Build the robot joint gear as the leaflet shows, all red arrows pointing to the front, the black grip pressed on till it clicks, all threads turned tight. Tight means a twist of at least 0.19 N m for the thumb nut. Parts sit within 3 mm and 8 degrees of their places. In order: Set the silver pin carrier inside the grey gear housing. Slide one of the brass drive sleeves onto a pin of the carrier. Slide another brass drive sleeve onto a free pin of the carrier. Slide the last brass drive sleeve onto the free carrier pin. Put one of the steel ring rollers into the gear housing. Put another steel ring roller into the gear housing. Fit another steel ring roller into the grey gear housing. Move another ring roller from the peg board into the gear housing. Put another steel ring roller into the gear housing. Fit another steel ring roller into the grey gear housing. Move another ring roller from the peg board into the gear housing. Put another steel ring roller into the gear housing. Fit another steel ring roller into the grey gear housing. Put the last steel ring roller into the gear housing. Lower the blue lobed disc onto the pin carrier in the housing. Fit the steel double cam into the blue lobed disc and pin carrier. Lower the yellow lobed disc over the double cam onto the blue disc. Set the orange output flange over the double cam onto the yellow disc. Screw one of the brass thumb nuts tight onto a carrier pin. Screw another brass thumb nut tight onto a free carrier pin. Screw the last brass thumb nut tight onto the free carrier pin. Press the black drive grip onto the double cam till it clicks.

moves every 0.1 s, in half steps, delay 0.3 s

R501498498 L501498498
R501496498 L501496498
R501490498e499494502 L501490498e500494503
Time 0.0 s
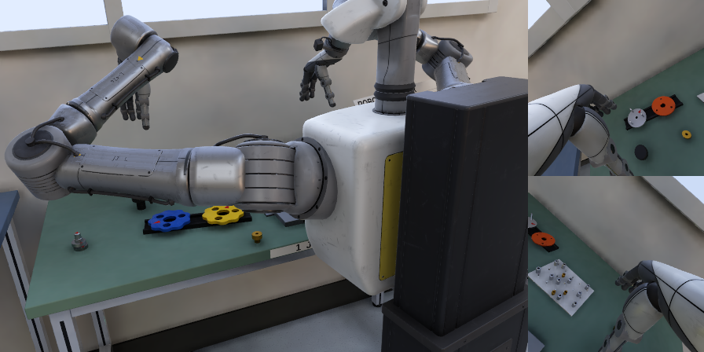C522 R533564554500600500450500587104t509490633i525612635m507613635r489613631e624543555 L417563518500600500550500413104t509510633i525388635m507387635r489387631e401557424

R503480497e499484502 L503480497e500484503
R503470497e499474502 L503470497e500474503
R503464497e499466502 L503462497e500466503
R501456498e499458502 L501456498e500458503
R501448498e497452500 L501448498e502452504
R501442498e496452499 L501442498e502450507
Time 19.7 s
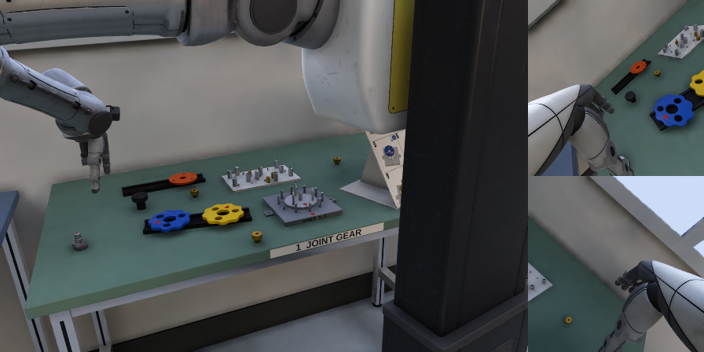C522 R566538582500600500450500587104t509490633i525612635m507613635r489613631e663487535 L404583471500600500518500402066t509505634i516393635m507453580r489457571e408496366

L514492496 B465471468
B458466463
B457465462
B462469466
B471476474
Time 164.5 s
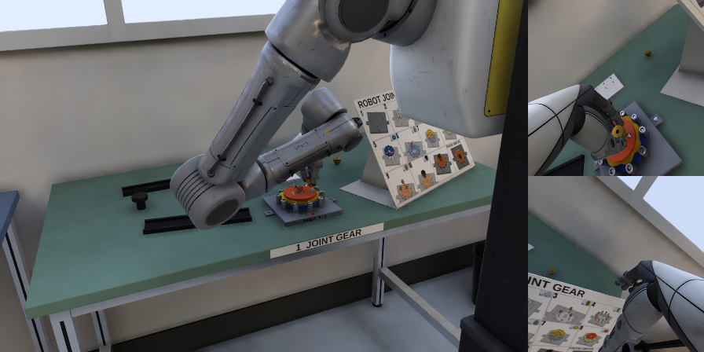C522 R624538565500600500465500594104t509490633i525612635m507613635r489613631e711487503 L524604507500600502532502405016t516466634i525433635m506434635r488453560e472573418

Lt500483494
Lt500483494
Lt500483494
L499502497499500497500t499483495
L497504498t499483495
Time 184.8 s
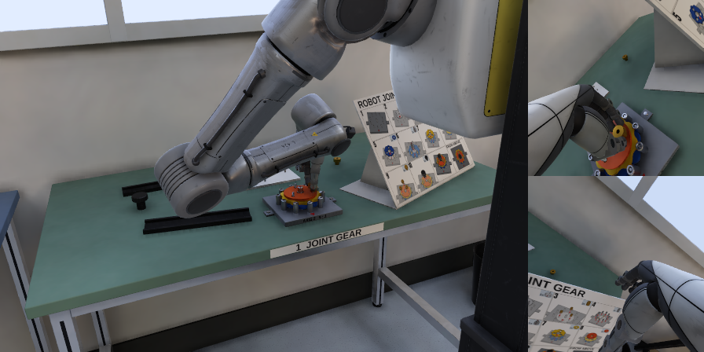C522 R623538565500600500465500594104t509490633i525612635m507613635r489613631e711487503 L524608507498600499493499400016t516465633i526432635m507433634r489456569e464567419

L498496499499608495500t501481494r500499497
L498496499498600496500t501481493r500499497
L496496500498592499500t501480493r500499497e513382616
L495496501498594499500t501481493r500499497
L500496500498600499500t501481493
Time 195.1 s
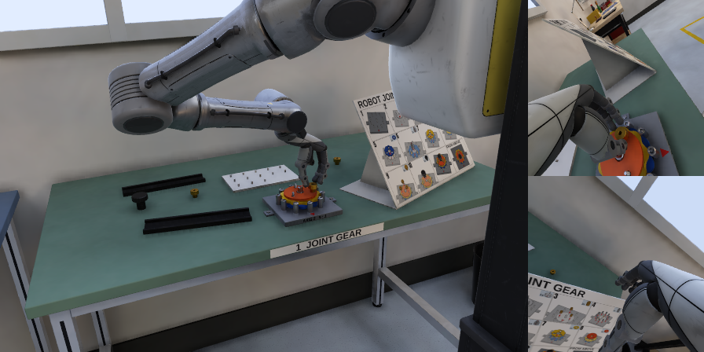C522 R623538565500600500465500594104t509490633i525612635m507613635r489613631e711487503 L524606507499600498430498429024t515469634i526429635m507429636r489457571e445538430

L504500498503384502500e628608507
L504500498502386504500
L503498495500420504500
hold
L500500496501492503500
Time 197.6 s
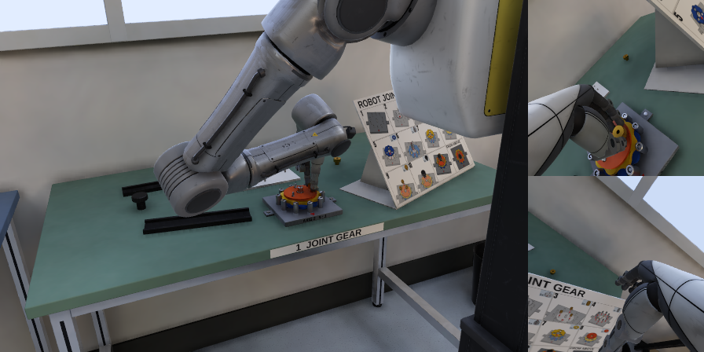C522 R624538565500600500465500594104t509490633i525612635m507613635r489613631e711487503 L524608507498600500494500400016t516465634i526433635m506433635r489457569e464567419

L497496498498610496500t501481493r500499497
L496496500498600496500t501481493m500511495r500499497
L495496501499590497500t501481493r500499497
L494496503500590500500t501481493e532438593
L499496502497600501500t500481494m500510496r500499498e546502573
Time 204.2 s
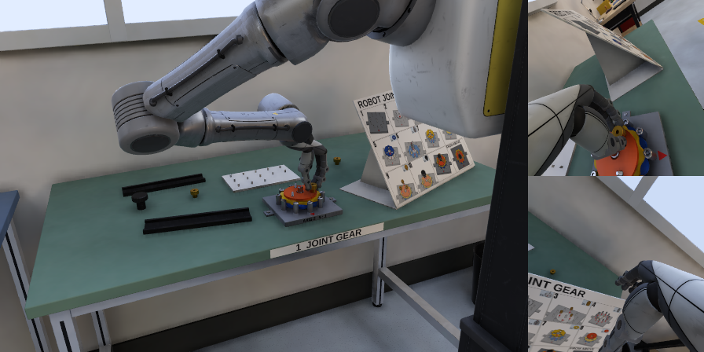C522 R623538565500600500465500594104t509490633i525612635m507613635r489613631e711487503 L524608507499600501418499443015t516464634i525433634m506432635r489456564e444533434

L499496502498600499500t501480493r500499498
L502496501497608498500t501481493i498511496r500499499
L502496501498612499500t501480493m500511496
L503496499497616501500t501480493e577510586
L504498500499616502500t501480493i498510497
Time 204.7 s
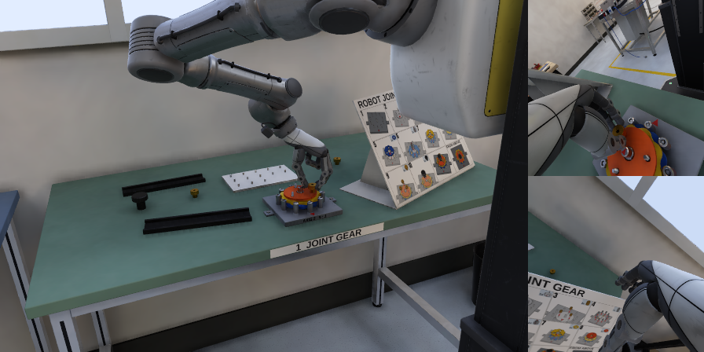C522 R624538565500600500465500594104t509490633i525612635m507613635r489613631e711487503 L523608507499600501402499519015t516463634i526432635m507432635r489454561e448516455

L504496500499616502500t501480493e584498579
L504496498499616502500t501480493
L504498498498598503500t501480493
L501496498499556502500t501480493
Lt501480493
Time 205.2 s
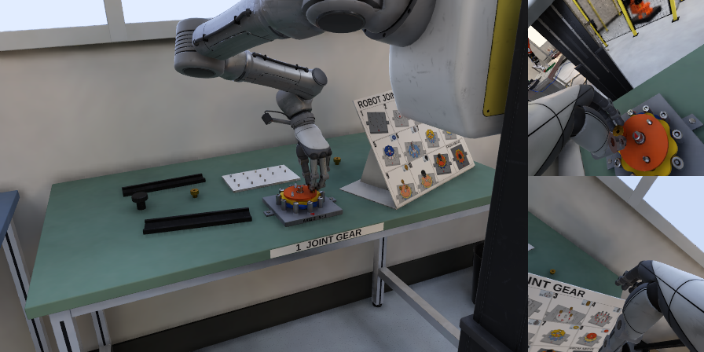C522 R624538565500600500465500594104t509490633i525612635m507613635r489613631e711487503 L524608508501600501475500597015t516464634i526432635m507432635r489454560e469517477

Lt500480493
Lt500485495i498508498m500508497
Lt500487496i498507498m500507497
Lt499487496
L499496497t499486496
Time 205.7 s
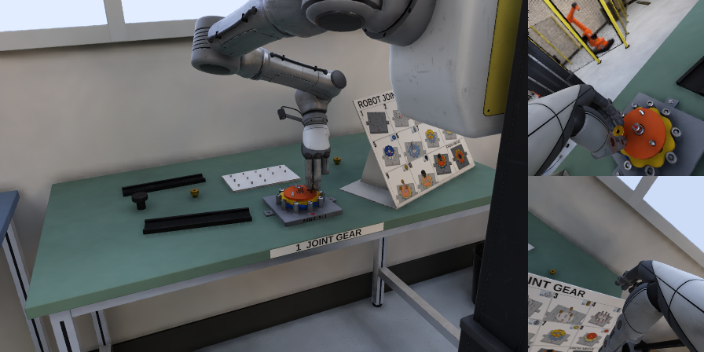C522 R623538565500600500465500594104t509490633i525612635m507613635r489613631e711487503 L524608508501600500500500600015t516464634i526432635m507432635r489454560e473517480

Lt499486496
Lt499486496i499507498
Lt499486496
Lt499486496
Lt499488496i499506498m500507497
Lt500495498i500503499m500503499
L499494497502498501500t500501500i500499500m500499500
L499492497e505490507
L497490498500494500500m500499500e503490506
L498492496500460500500t500501500i500499500
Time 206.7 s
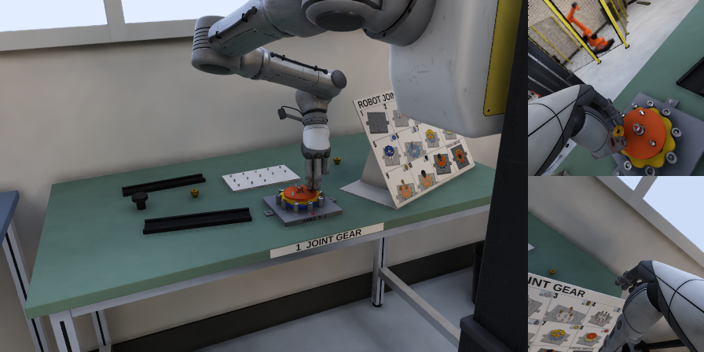C522 R624538565500600500465500594104t509490633i525612635m507613635r489613631e711487503 L524608508500600500499500600017t516465634i526432635m507431635r489454560e473517480

L498496496500418500500t500502500i500498500m500498500
L496498495501392498500t499503500m500499500r500500501e435510444
L493498496501384498500t499503500i500499500r500502505
L496498495501384498500r500503507e426500425
L499498495501384498500r500502507
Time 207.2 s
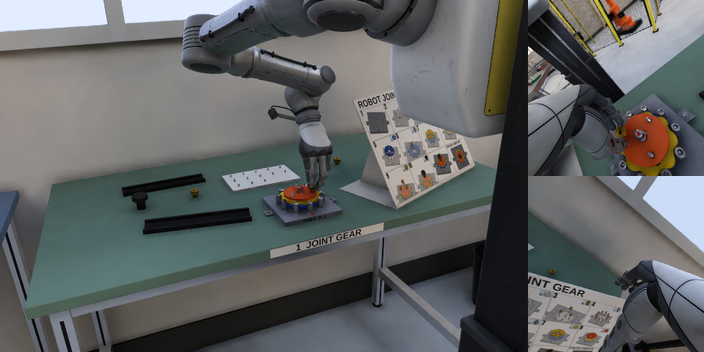C522 R624538565500600500465500594104t509490633i525612635m507613635r489613631e711487503 L524606508499600500461499592022t516467634i526429635m507429635r489454560e468516476

L499498495501390498500r500501505e438488427
L498500496502394497500r500500503
L499502495502400497500r500500502e455502430
L502500492502406497500e465562405
L505498491502406497500i500501500e480620380
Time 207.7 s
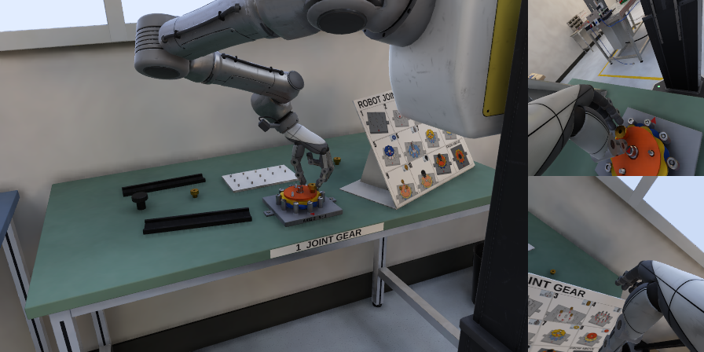C522 R624538565500600500465500594104t509490633i525612635m507613635r489613631e712487503 L523606508498600500401498515024t515469634i526428635m507429635r489457569e450515458

L502500492503398499500e505650371
L500500493504388500500
L500498496504382500500r500500501
L502498497504382500500
L503500499503382502500
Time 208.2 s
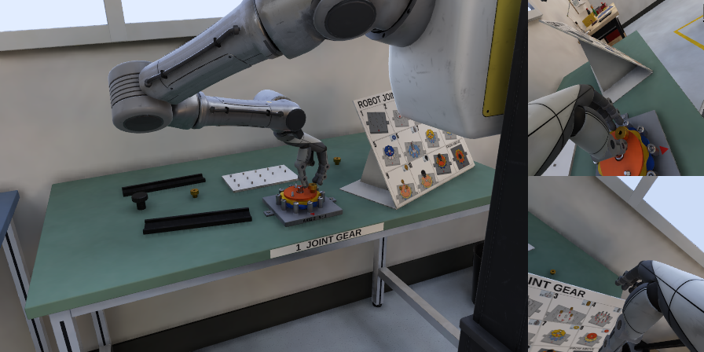C522 R623538565500600500465500594104t509490633i525612635m507613635r489613631e711487503 L524606507499600498427498432024t515469634i526429635m507429635r489457571e443533433

L503500499503382502500
L503500499502382504500e635602514
L502500497501390503500
L503498495501430503500
L503498495501472503500
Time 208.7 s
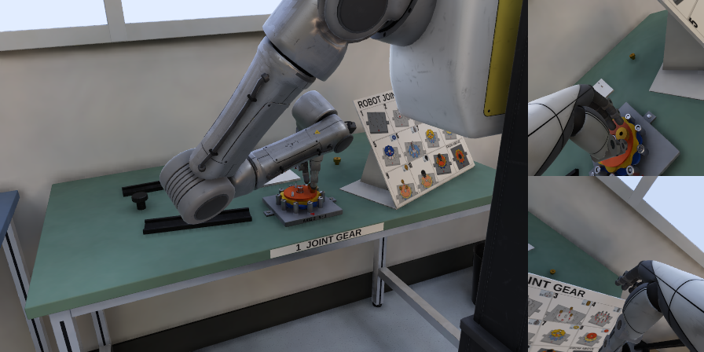C522 R624538565500600500465500594104t509490633i525612635m507613635r489613631e711487503 L524606507501600500523499403024t515469634i526429635m507429635r489457572e466569418

hold
hold
hold
hold
L501500498
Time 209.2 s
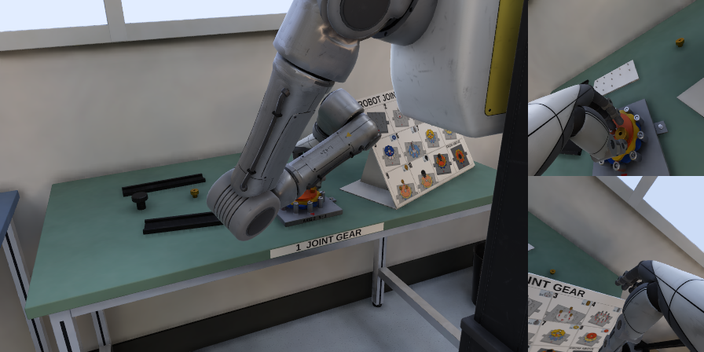C522 R624538565500600500465500594104t509490633i525612635m507613635r489613631e711487503 L524606507500600500561500421024t515469634i526429635m507429635r489457572e485580420

hold
hold
hold
L497506498t501497500i500503500m500504500
L497512498500502500500t501495500i500505500m500505500
L499510497499506502500i500505500m500505500
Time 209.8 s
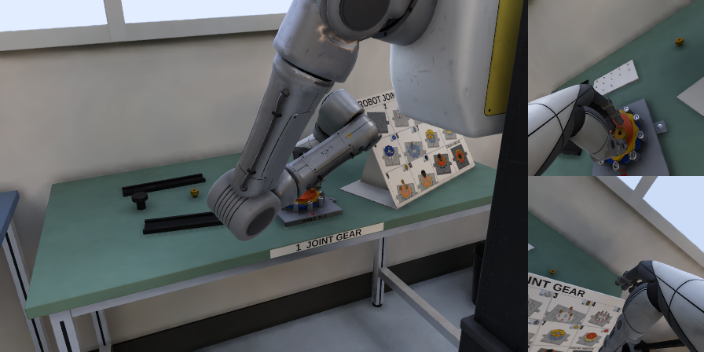C522 R624538565500600500465500594104t509490633i525612635m507613635r489613631e711487503 L525606507500600500561500421024t515469634i526429635m507429635r489457572e485580421

L499502497500518500500t500499500i500501500m500501500
L498500499500554500500t501487496i499506498m499506497r500500498e427464490
L497500498500592500500t503473490i498513495m499513494r500500497
L495498497498610499500t504465484i497516493m499517491r500500497
L495498497499614497500t504466484i497515494m499516492r500500497e372388505
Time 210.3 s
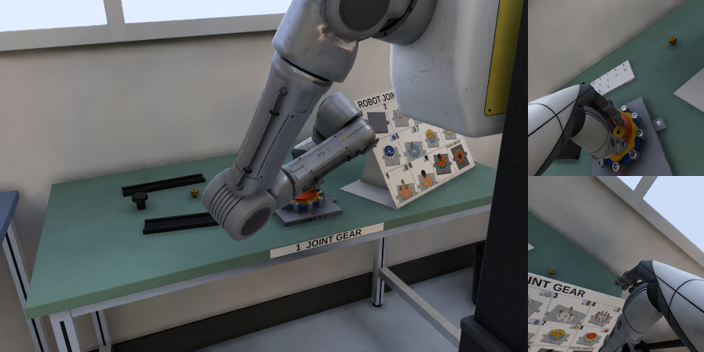C522 R624538565500600500465500594104t509490633i525612635m507613635r489613631e711487503 L524608507500600500552500415018t516467635i526432636m507432636r489457572e483579420

L497498498499616497500t504466485i497516494m499517492r500500497
L497498498499616497500t504466485r500500497
L497498501499614497500t503467485r500499497
L497498501499610495500t503467485r500499497
L495496501498600496500t503466485r500499497
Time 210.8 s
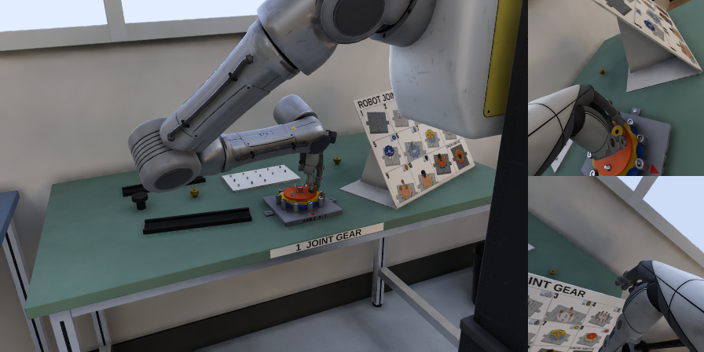C522 R623538564500600500465500594104t509490633i525612635m507613635r489613631e711487503 L524609507498600500456499410014t516464634i526434635m505434635r489457566e454556421

L494496503498590499500t503466485r500499497
L495498504500590500500t503467485e530420603
L498498503498598499500t503468485i496517493r500499498
L500496500498608499500t502468486i496520493r500498499
L500496500498614499500t502469486
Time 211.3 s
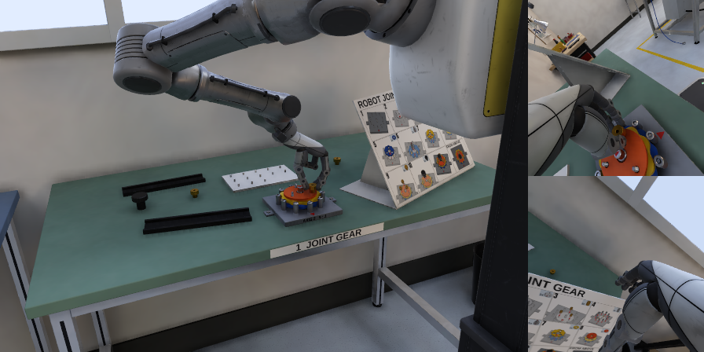C522 R624538565500600500465500594104t509490633i525612635m507613635r489613631e711487503 L523609507499600501402499480013t516463633i527433635m505434635r489455562e444519446

L502496501497616501500t502469486e577512586
L503496502497616501500t501470486
L504496500499618502500t501471487i495519492m501515493e584498579
L504496500501618503500t501472488
L501496498500602504500t500473488m502512494
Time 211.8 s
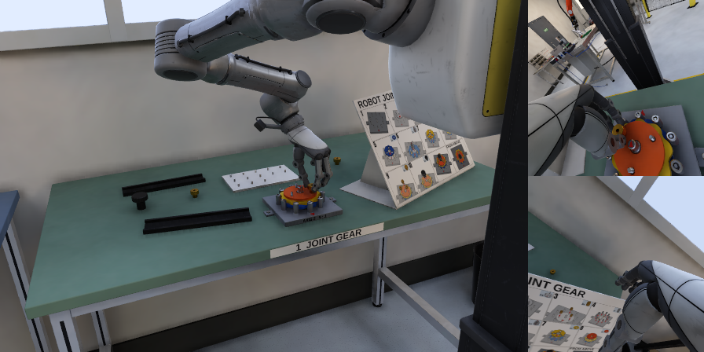C522 R623538565500600500465500594104t509490633i525612635m507613635r489613631e711487503 L523609507501600501429500570013t517462633i527432636m504435635r489453560e457517466

L497496498498560503500t500473489i497523492m502509496
Lt500474489i498525491m501505498
Lt499475489m500502499
L491500499502500501500t499477490i497520493m500501499
L491500499t499479492m500501500
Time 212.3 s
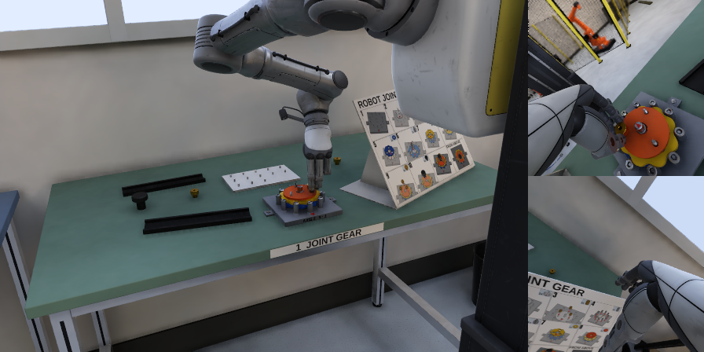C522 R624538565500600500465500594104t509490633i525612635m507613635r489613631e711487503 L525608508500600499499501600009t517461633i525429636m507442632r489453560e474517480

Lt498480492i495521493m501500500
Lt499487496i497514496m500501500
Lt500497499i500504499m500501499
Lt500500499i501500500m500500499
Lt500500499i501500500
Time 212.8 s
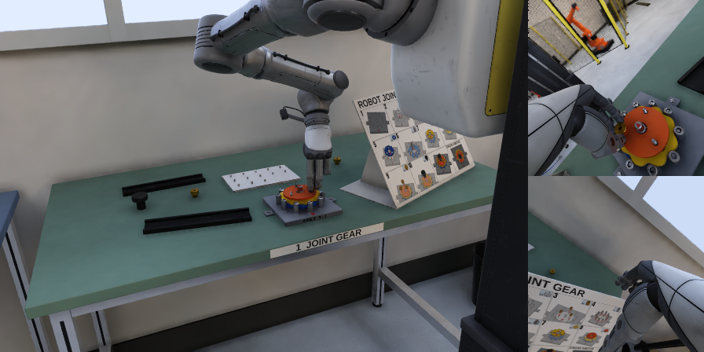C522 R624538565500600500465500594104t509490633i525612635m507613635r489613631e711487503 L525608508500600500500500600011t517461633i527429636m507440633r489453560e474517480

L491498499i500499500m500499500
L492496498500496500500t500501500m500499500
L492496498t499503500i500497499m500496500
L492496498t499507501i499497499m501491501r500502504
L492494498i499498499m501488502r500503507
L493492496i499501500m502487503r500503507e503488506
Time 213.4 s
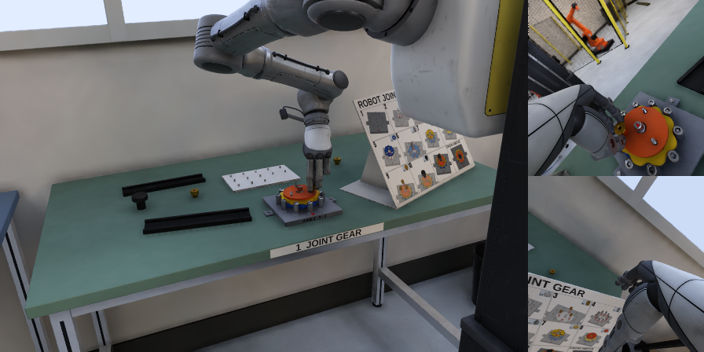C522 R624538565500600500465500594104t509490633i525612635m507613635r489613631e711487503 L525608508500600500499500600014t516463633i528426637m506439633r489453560e474517480

L498492496t500502501i499503500m501492501r500501506e502492504
L499494497i499504500m500498501e506498506
L499496497502486501500m500503500r500500503
L499496497502448501500
L498498496500412500500m500503500
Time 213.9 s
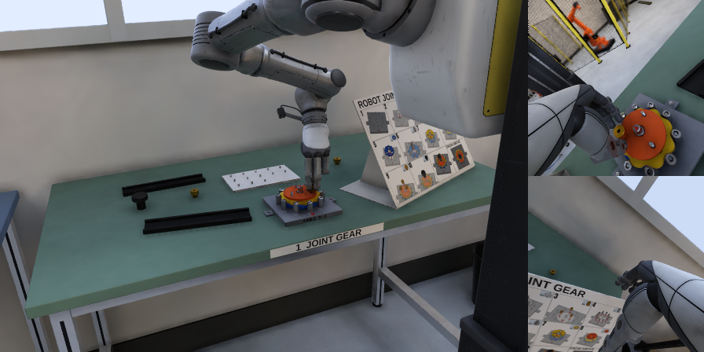C522 R623538565500600500465500594104t509490633i525612635m507613635r489613631e711487503 L524607508500600500498500600029t515470634i526425636m507424635r489456568e473515480

L495500497500394500500e439508446
L495498497501404498500
L498496496501442498500
hold
hold
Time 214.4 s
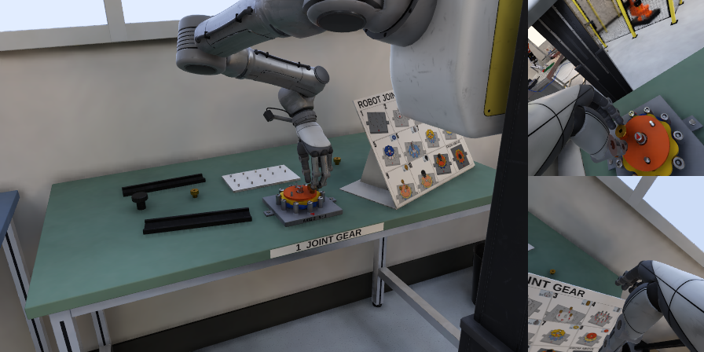C522 R624538565500600500465500594104t509490633i525612635m507613635r489613631e711487503 L524607508499600500448499585027t515471634i526428635m507427636r489456571e464516473

hold
L499508495499500497500t500498500i500503500m500503500
L496514491t501495500i500505500m500506500
L498510492501504498500i500505500
L499502495503508499500t501496500i500501500m500506500
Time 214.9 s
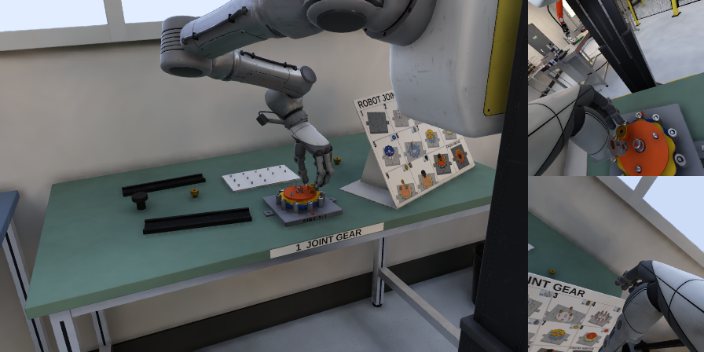C522 R624538565500600500465500594104t509490633i525612635m507613635r489613631e711487503 L524606508499600500428499570027t515471634i526428635m507428636r489456571e460516468

L499500497500512500500t500501500i500501500m500502500
L498500499500516500500t501485495i499509497m499508496r500500499
L498500499500532500500t503469487i497517494m499515492r500500497e526496527
L498500499500552500500t504464484i497519493m499517491
L499498497500564500500t504464484i497519493m499517492r500500497
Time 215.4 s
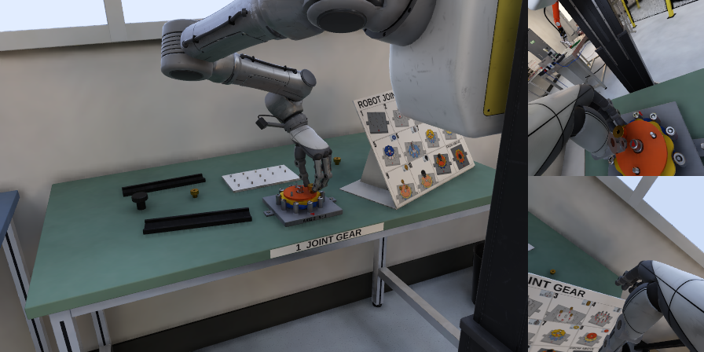C522 R624538565500600500465500594104t509490633i525612635m507613635r489613631e711487503 L524608507500600500432500573019t516467635i526431636m507433636r489456571e460518468

L499498497502566501500t503472489i497516495m500514494r500500497
L499498497501566503500t503472488i497517494m500513494r500500497e545494538
L499498497501562503500t503468485i497520492m500514493r500499497
L495498497501540503500t504464482i497523491m500514493r500499497
L495498497500516500500t504463481i495525490m500513493r500499497
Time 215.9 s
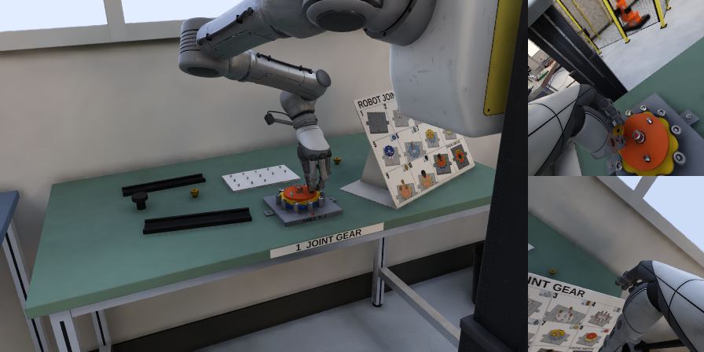C522 R624538565500600500465500594104t509490633i525612635m507613635r489613631e711487503 L524609507501600500470500595013t516463634i526432636m505436634r489456567e468518476

Lt504464481r500499497
Lt503464482m500512494
Lt502473488i498520493m500509496
L495498497502498501500t500490497i500507498m500503499r500500501
L495496497t500500499i501500500m500499500
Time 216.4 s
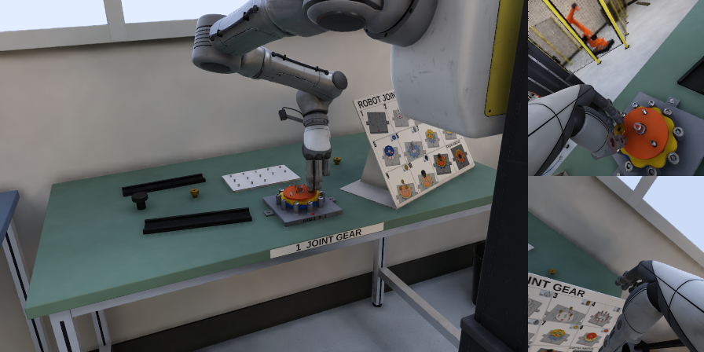C522 R624538565500600500465500594104t509490633i525612635m507613635r489613631e711487503 L525608507501600500500500600012t517462633i525430636m506439634r489455562e474517480

L495494497500496500500t500501500
L495492497500490500500i500499500m501499500
L495492497500456500500t500500499
L495490497502418501500t500502499i500498499m500497499e452500463
L495492497500398500500t499505500i500496499m500494499r500501503e440498451
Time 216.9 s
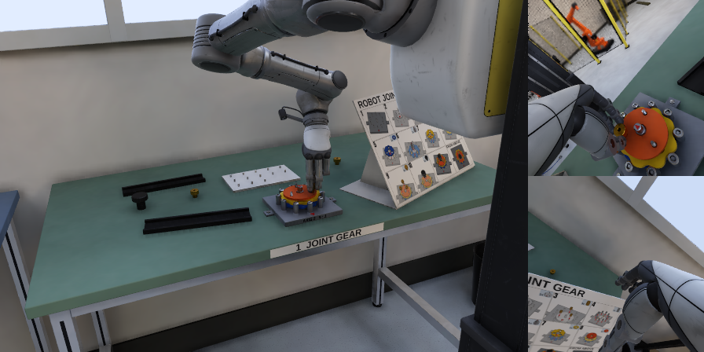C522 R624538565500600500465500594104t509490633i525612635m507613635r489613631e711487503 L525608507500600500499500600016t516465633i525428636m505437634r489455562e473517480

L495496497501402498500t499506501i500498500m500493500r500501505e441500447
L498498496499436497500t499504501i500501500m501494501r500501506
Lm501498501r500501505
L503498499501494498500r500501504
Li500501500
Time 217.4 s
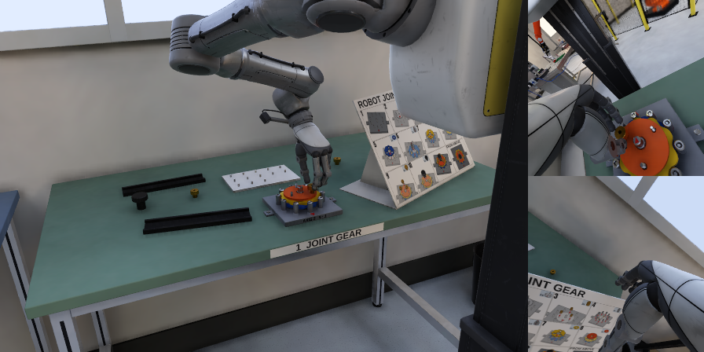C522 R623538565500600500465500594104t509490633i525612635m507613635r489613631e711487503 L524607507499600500439500579025t515469633i526425636m506430634r489455565e462516471

L499498497500498500500
hold
hold
hold
hold
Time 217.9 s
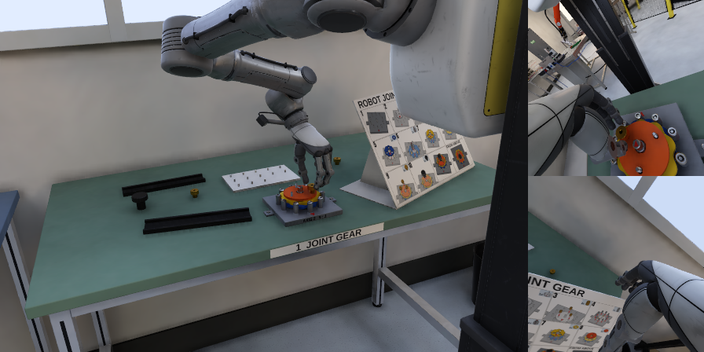C522 R624538565500600500465500594104t509490633i525612635m507613635r489613631e711487503 L524607507500600500430500572027t515471634i525428636m507428635r489457571e460516469

L498506496t500498501i500504500m500503501
L496512495t501495501i500506500m500504501
L496510495502504501500t501492500i500506500m500505500
L498502496502508501500t501495500i500501500m500501500
L499500497500512500500t500499499i500502499m500502499
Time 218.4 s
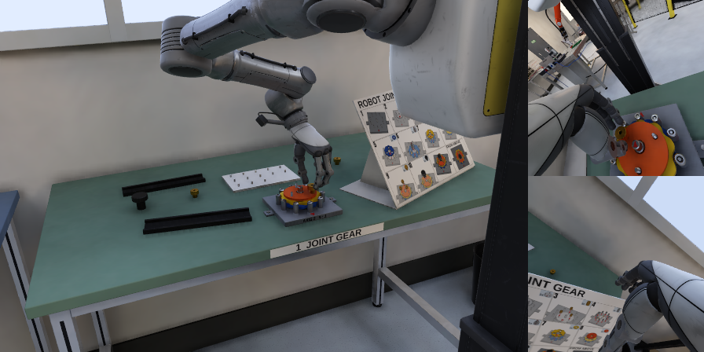C522 R624538565500600500465500594104t509490633i525612635m507613635r489613631e711487503 L524607507500600500430500572026t515471634i525429636m507429635r489457571e460517469

L498500499500518500500t501485495i499510497m500509496r500500499
L498500499500534500500t503469487i497518494m499517493r500500497
L498498499500552500500t505459480i496522491m499521490
L501498498500570500500t505461480r500500497e550494545
L501498498502576501500t505462481r500500497
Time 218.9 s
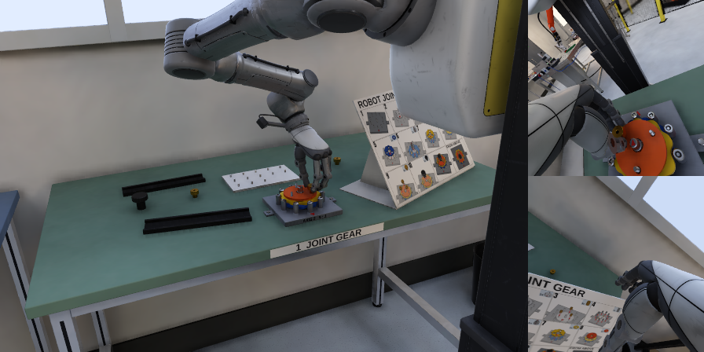C522 R624538565500600500465500594104t509490633i525612635m507613635r489613631e711487503 L523608507500600500437500578017t516465634i526433635m507432635r489457571e461518470

L498498499501552503500t504462481i497522491r500500497
Lt504462481i497524490r500499497
Lt504462481m499518491r500499497
Lt504464482i495522491r500499497
Lt503472488i495515494m500514494
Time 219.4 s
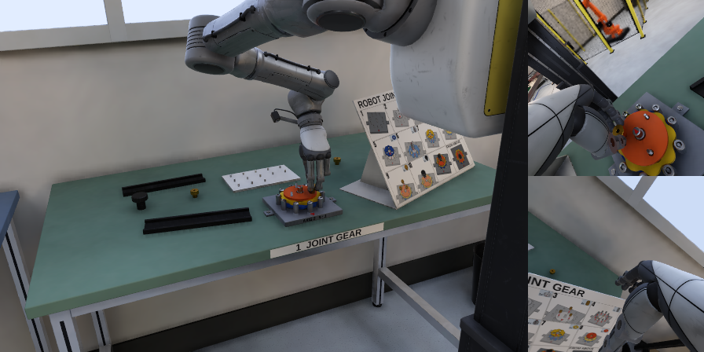C522 R624538565500600500465500594104t509490633i525612635m507613635r489613631e711487503 L524609507500600500485500599014t516463633i526432636m507434635r489457566e471517478

L498496496t501490497i498505499m501505498r500500501
L500494496500498500500t500501500i500499500m501500500
L499492497m501500500
L499490497500492500500t500500499i500499500m501499500
L498490496500464500500t500500499
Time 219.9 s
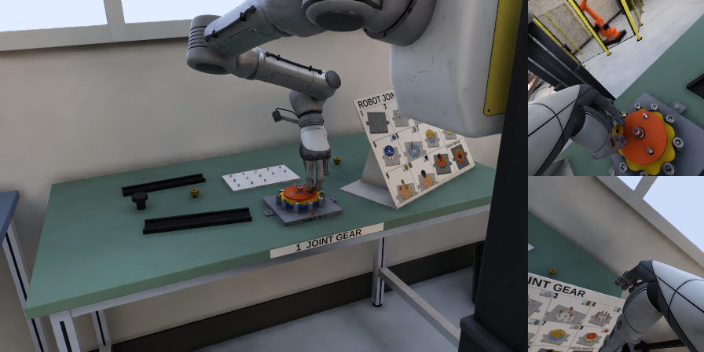C522 R624538565500600500465500594104t509490633i525612635m507613635r489613631e711487503 L524608507500600500486500599013t516463633i528434635m506433635r489455562e471517478

L498490496500434500500t500502500i500497500m500498499e463498472
L498494496501420498500t499506500i499495499m500495499r500501503e451498460
L498496496501422498500t499505501i498496500r500501505
L498498496501448498500m500498500r500501505
L499498497i498500500r500500504
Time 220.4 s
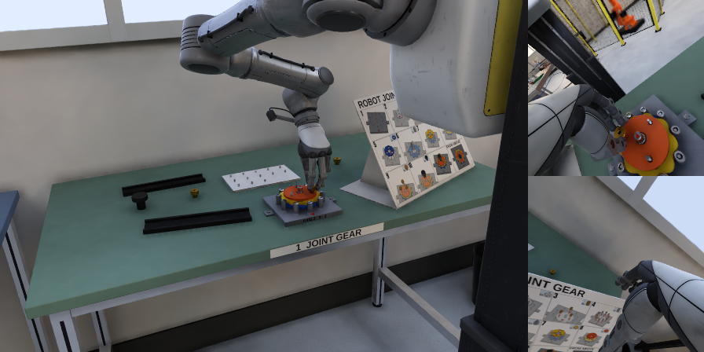C522 R624538565500600500465500594104t509490633i525612635m507613635r489613631e711487503 L524607507499600500462500592018t516466633i529431636m507431635r489456564e467516475

hold
Lr500500502
L499500497t500498500i500501500m500501500
L498506496t501495500i500504500m500504500
L497512494m500508500
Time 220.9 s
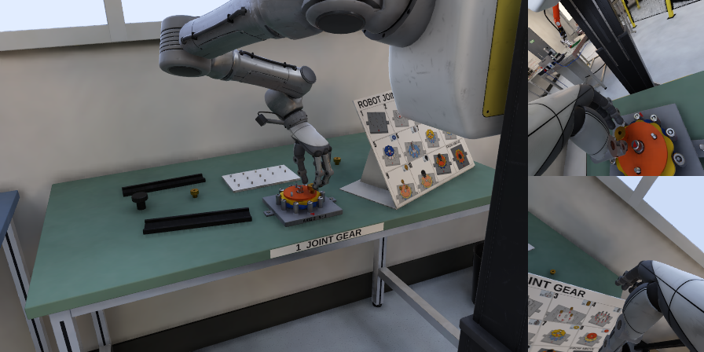C522 R624538565500600500465500594104t509490633i525612635m507613635r489613631e711487503 L523606507500600500431500572027t515471634i526428635m507427635r489457570e459516469

L499510495500502500500t501496500i500504500m500504500
L499504497500508500500t501497500i500504500m500499500
L498500499500512500500t500501500i500504500
L498500499500516500500t501486496i499506498m500508497r500500499
L499500497500534500500t503473490i498512496m499515495r500500497
